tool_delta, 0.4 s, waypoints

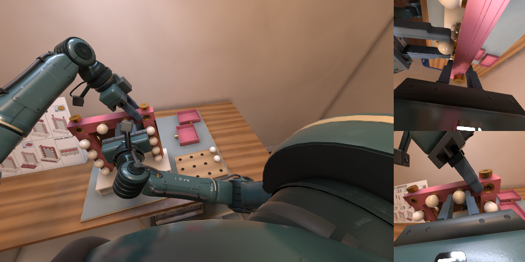R -220 320 356, -39 9 92, 92 1 39, 28. L -194 307 404, 40 90 14, -31 -1 95, 31. Base. Head -35 44. Camera 605, 0 69 72, 100 0 0

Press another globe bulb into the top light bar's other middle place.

R498502499500500500472 L503496514501501500469 B500500500
